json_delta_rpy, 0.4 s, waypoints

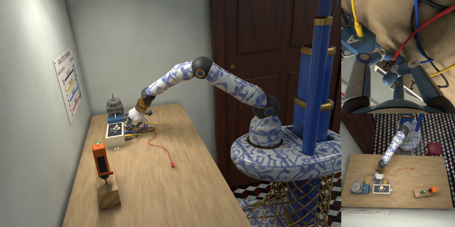R 689 -306 29, 52 -27 -81, 5 96 -28, 13, tips 0 -19 138, -18 -10 95, 4 1 138. Base. Camera 613 1056 664, -11 -91 -39, -98 16 -10

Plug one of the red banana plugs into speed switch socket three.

{"arm": {"position": {"x": 3.3, "y": 1.0, "z": 0.0}, "rotation": {"roll": 0.0, "pitch": -0.1, "yaw": 0.2}, "grip": 0.10, "thumb": {"thumb_x": 0.0, "thumb_y": -8.1, "thumb_z": 1.0}, "index": {"index_x": 0.0, "index_y": 0.1, "index_z": 0.7}, "middle": {"middle_x": -1.7, "middle_y": 0.9, "middle_z": 1.8}}, "base": {"forward": 0.1, "left": 0.0, "turn_left": 0.0}}
